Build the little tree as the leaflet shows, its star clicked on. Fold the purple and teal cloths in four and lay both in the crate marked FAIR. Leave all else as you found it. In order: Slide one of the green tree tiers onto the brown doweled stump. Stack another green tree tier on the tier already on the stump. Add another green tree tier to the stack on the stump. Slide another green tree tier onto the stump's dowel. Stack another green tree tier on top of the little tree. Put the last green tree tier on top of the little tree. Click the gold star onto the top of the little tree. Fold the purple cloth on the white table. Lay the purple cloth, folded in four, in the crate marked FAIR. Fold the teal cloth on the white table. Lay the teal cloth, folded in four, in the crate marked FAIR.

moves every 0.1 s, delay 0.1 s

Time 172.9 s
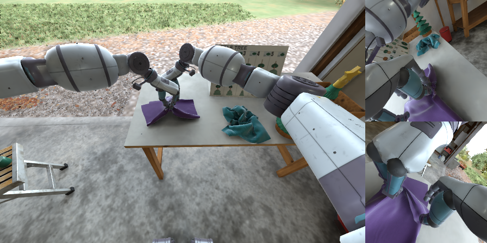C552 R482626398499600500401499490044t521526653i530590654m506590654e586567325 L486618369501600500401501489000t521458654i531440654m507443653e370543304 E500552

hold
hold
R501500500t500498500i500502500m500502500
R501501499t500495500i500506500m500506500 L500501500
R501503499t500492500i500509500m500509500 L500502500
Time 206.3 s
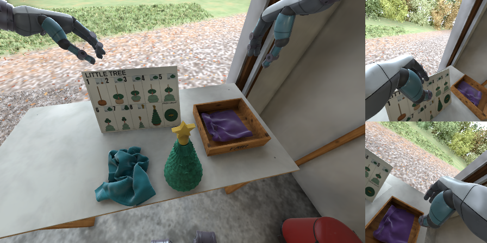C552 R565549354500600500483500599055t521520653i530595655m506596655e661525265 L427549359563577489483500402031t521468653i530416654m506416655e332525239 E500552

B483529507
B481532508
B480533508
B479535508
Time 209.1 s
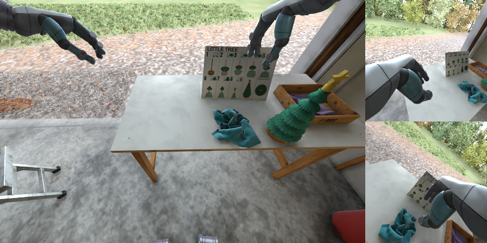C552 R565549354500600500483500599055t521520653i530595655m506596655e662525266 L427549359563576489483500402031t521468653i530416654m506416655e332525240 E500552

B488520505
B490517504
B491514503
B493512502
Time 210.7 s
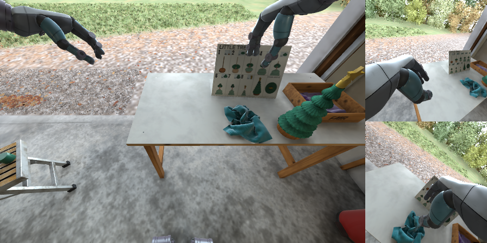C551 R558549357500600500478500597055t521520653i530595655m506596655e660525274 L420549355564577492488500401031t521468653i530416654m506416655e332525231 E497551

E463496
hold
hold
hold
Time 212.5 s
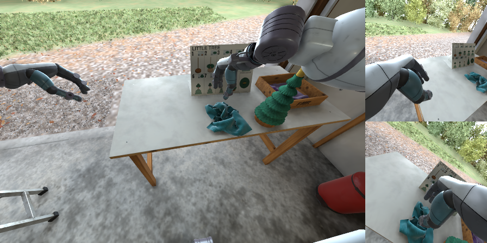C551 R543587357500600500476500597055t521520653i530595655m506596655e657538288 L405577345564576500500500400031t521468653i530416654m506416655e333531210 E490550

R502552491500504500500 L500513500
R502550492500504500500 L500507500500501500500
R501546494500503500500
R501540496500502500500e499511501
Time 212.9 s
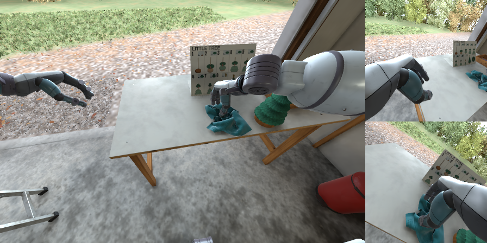C551 R544611353501600500481500598055t521520653i530595655m506596655e657545288 L405582345565576500500500400031t521468653i530416654m506416655e333531211 E490550

R500532497e499508501
R500522498500501500500e499507501
R500515499e499505501
R500508500
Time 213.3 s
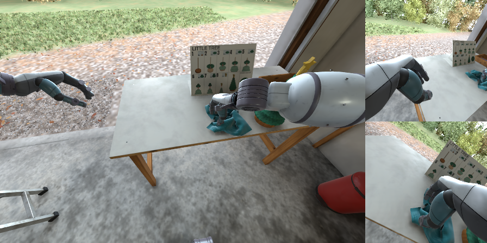C551 R544620352500600500482500598055t521520653i530595655m506596655e657548288 L405582345564576500500500400031t521468653i530416654m506416655e333531211 E490550

hold
hold
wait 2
R500506500i500501500m500501500
R499513499t500498500i500502500m500502500
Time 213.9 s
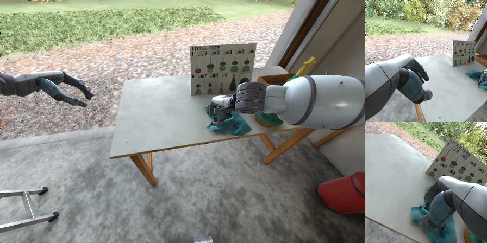C551 R544622352500600500483500598055t521520653i530596655m506596655e656548288 L405582345564576500500500400031t521468653i530416654m506416655e333531211 E490550

R499521498
R498525498501500501500
R498527498
R498525498
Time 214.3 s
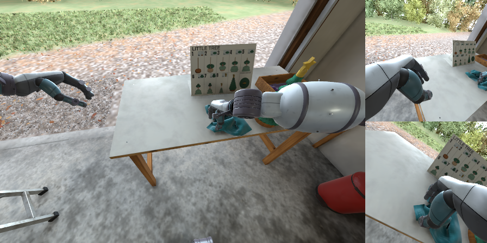C551 R543631351500600501482499598058t521519653i530597655m506597655e656552289 L405582345564576500500500400031t521468653i530416654m506416655e333531211 E490550

R499521499e497506503
R500517499e497503503
R500511500
R500508500
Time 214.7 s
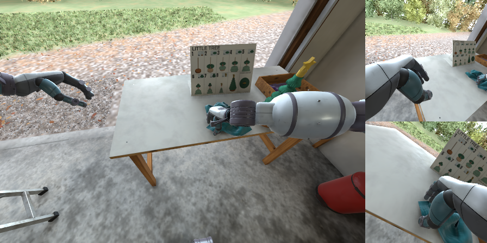C551 R543638351500600501482499598059t521518653i530597655m506597655e655554290 L405582345564576500500500400031t521468653i530416654m506416655e333531211 E490550

hold
Rt501501501
hold
Rt502501501
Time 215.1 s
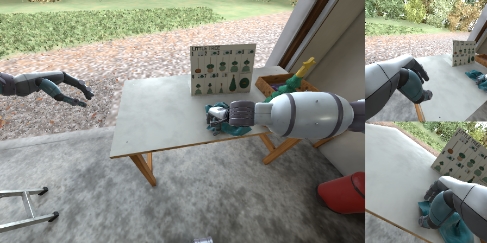C551 R543638351500600500482500598058t520519653i530597655m506598655e654554290 L405582345564576500500500400031t521468653i530416654m506416655e333531211 E490550

Rt502500500
Rt501504500i500496500m500496500
Rt501505500i500494500m500495500
Ri500494500m500495500
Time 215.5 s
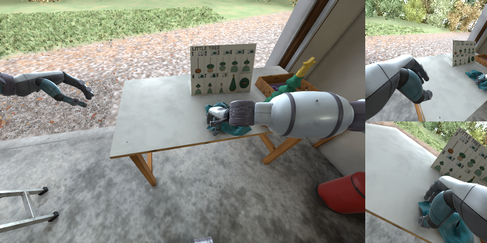C551 R543638351500600500482500598054t520519653i530594655m506594655e654554291 L405582345565576500500500400031t521468653i530416654m506416655e333531211 E490550

Ri500493500m500495500
Rt501505500i500493500m500495500
Rt501506500i500493500m500495500
Ri500492500m500495500
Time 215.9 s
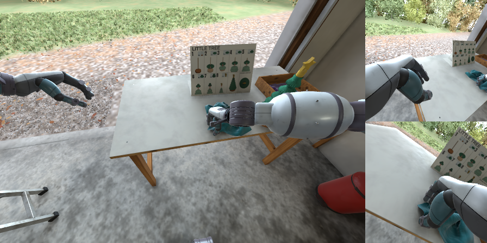C551 R543638351500600500482500598049t520519654i530588655m506588655e655554290 L405582345565576500500500400031t521468653i530416654m506416655e333531211 E490550

Rt501507500i500492499m500495500
Ri500491499m500495500
Rt501508500i500493500m500495500
Rt501508500i500495500m500495500
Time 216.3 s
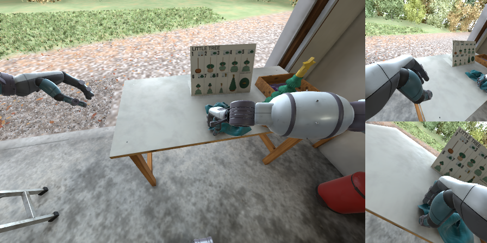C551 R543638351500600499482500598039t520520654i530578655m506582655e655554291 L405582345565576500500500400031t521468653i530416654m506416655e333531211 E490550

Rt501509500i500494500m500495500
Rt501511499i500493499m500495499
Rt501511499i500494500m500495500
Rt502512499i500495500m500495500
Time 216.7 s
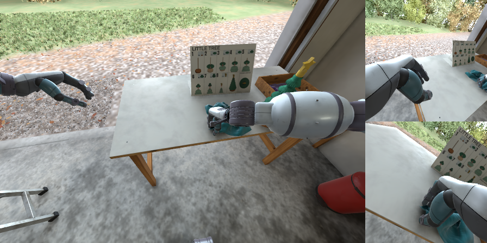C551 R543638351500600499482501598030t520522654i530571655m506575654e654554291 L405582345565576500500500400031t521468653i530416654m506416655e333531211 E490550

Ri500495500m500495500
Rt501511500i500494500m500495500
Rt501511499i500494500m500495500
Rt501512499i500494499m500495500
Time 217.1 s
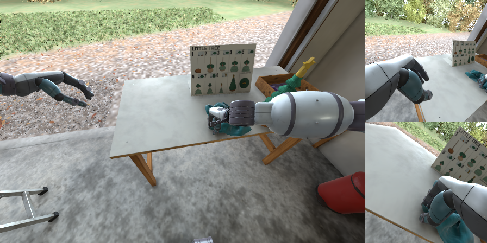C551 R543638351500600499482501598019t520528654i530565655m506569655e655554291 L405582345565576500500500400031t521468653i530416654m506416655e333531211 E490550

Rt501512499m500495500
Rm500495500
Rt501511499m500495500
Rt501511499m500496500
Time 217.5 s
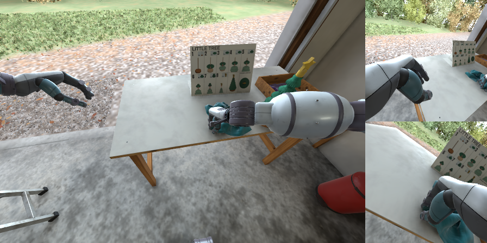C551 R543638351500600500482500598006t521535654i530561654m506562655e655554291 L405582345565576500500500400031t521468653i530416654m506416655e333531211 E490550

Rt501511499
Rt500510499
Rt500510499
Rt500510499
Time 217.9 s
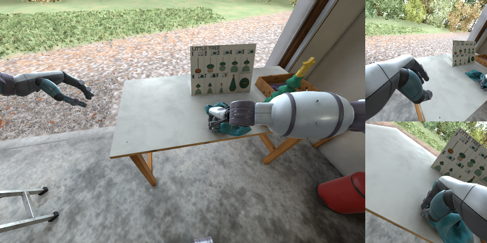C551 R543638351500600500482500598000t521541654i530561654m506561655e655554291 L405582345565576500500500400031t521468653i530416654m506416655e333531211 E490550

Rt500509499
Rt501509499
Rt501509499
Rt500509499
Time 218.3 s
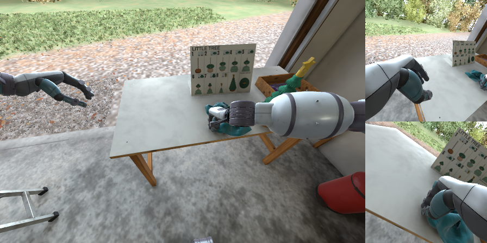C551 R543638351500600500482500598000t521547654i530562655m506561655e655554290 L405582345565576500500500400031t521468653i530416654m506416655e333531211 E490550

Rt500509499
Rt501517494i499491496m500495497
Rt503529488i498482493m501490495
Rt505539481i498476488m501487492
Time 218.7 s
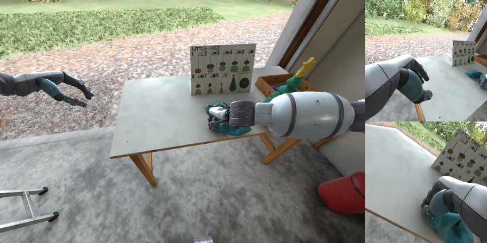C551 R543638351499600500482500598000t521549654i529561654m506561655e655554290 L405582345565576500500500400031t521468653i530416654m506416655e333531211 E490550

Rt505538482
Rm502488493
Ri499477489
R501503502
R501497502
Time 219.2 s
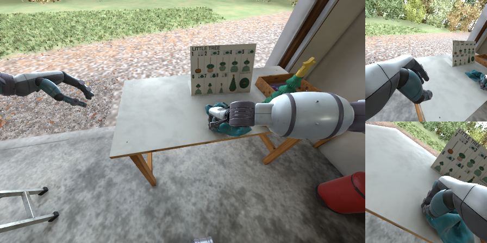C551 R543638351500600500482500598000t521551653i530561654m504559654e655554290 L405582345565576500500500400031t521468653i530416654m506416655e333531211 E490550

R501487502
R501475500
R501468499
R500466499
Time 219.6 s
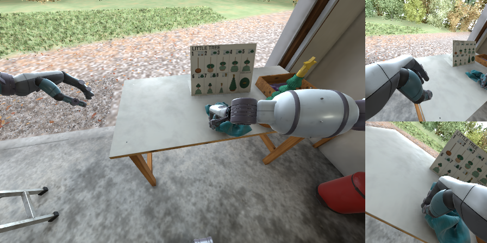C551 R543630351500600501482499598000t521551653i530561654m504559654e656551289 L405582345565576500500500400031t521468653i530416654m506416655e333531211 E490550

R499470499
R500477500e500490500
R500486500e501492500
R500493500
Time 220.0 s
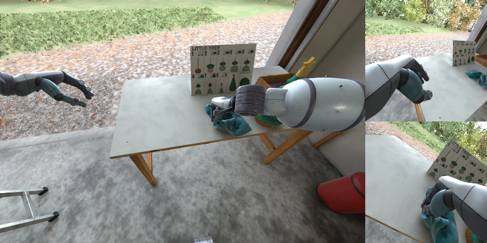C551 R543620351500600501483499598000t521551653i530561654m504559654e657548288 L405582345565576500500500400031t521468653i530416654m506416655e333531210 E490550

hold
hold
hold
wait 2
R496493501
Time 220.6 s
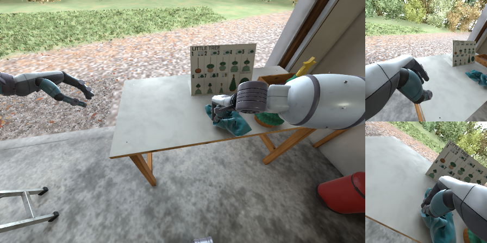C551 R543619351500600501483499598000t521551653i530561654m504559654e657547288 L405582345564576500500500400031t521468653i530416654m506416655e333531211 E490550

R491485501500498500500
R484475502500497499500
R480469503500496499500
R475461504500496500500e486487521
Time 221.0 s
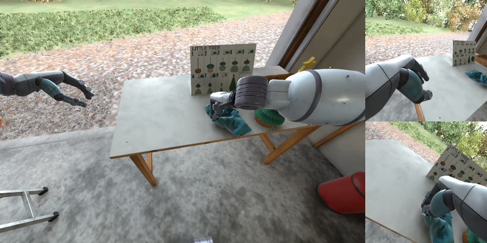C551 R537611352500600501479499598000t521551653i530561654m504559654e654546293 L405582345564576500500500400031t521468653i530416654m506416655e333531211 E490550

R473456505500495500500e484483523
R471451505500495500500e481482525
R470451505499495500500e478482526
R470451505499494500500e478481525
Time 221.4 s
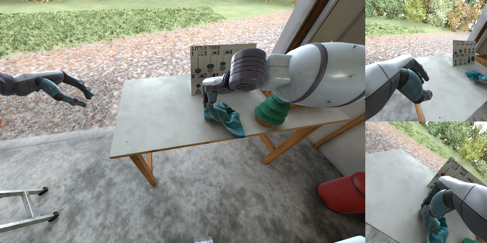C551 R528594354500600501474499596000t521551653i530561654m504559654e647539302 L405582345564576500500500400031t521468653i530416654m506416655e333531211 E490550

R469452505500494500500e476480525
R468453505500495500500e475479525
R467453505500495500500
R466454506500496500500
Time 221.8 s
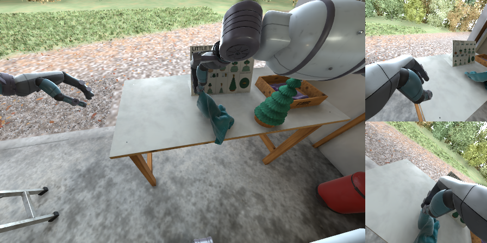C551 R513573357500600501466500594000t521551653i530561654m504559654e636531312 L405582345564576500500500400031t521468653i530416654m506416655e333531211 E490550

R465455506500496500500
R464456506500496500500e466475524
R464456506500496500500e466474520 Le501499500
R463456506500496500500e464473519
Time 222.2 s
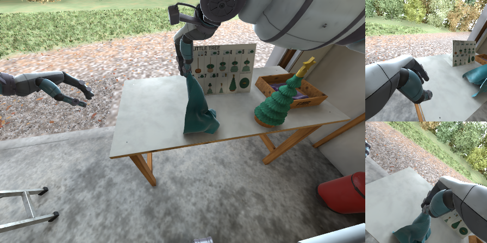C551 R499554359500600500461500592000t521551653i530561654m504559654e623521322 L405582345564576500500500400031t521468653i530416654m506416655e333531210 E490550

R463455506500497500500
R464457506500497500500
R463455507500496501500
R464457507500496501500
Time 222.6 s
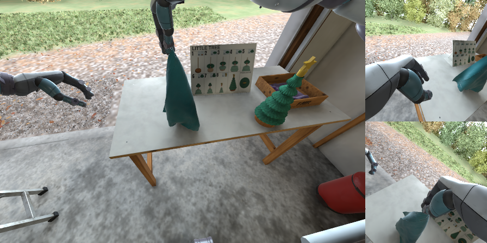C551 R486538361500600500457500590000t521551653i530561654m504559654e607511328 L405581345564576500500500400031t521468653i530416654m506416655e333531210 E490550

R464457506500496500500e461475510
R465457505501497500500e463473507
R467458505501497500500e465475505
R473462504e469479503
